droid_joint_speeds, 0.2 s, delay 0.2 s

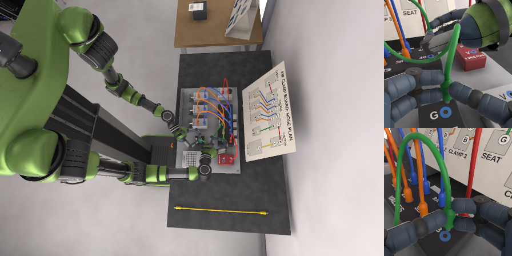R joints -4 6 77 73 -81 -1, 597 11 930, 68 68 -26, 73 -67 15, 4, tips 0 -9 127, 12 12 131, -12 12 132. L joints -26 -24 102 79 -29 7, 460 5 916, 94 -25 -24, -28 -95 -13, 4, tips 0 9 127, 12 -12 131, -12 -13 132. Torso joints 700. Base. Camera 553 -303 2014, -12 33 -94, 99 6 -11

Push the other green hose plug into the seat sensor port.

[-0.02, 0.03, -0.14, 0.06, 0.05, -0.06, 1.00, 0.000, 0.000, 0.000, 0.000, 0.000, 0.000, 0.000, 0.000, 0.000, 0.01, 0.02, -0.06, -0.02, 0.00, 0.02, 1.00, 0.000, 0.000, 0.000, 0.000, 0.000, 0.000, 0.000, 0.000, 0.000, 0.000, 0.000, 0.000, 0.00]
